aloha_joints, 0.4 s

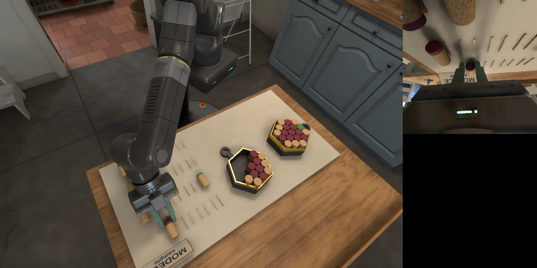R joints 62 62 53 34 44 -64, 436 -641 30, 54 -18 -82, 32 95 0, 24. Torso joints 472. Base. Camera 565 -695 632, -32 45 -83, 77 63 4
[1.086, 1.075, 0.916, 0.600, 0.775, -1.112, 0.22, 0.472, 0.000, 0.000, 0.000]

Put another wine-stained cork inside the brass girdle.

[1.092, 1.065, 0.897, 0.603, 0.825, -1.046, 0.00, 0.472, 0.000, 0.000, 0.000]
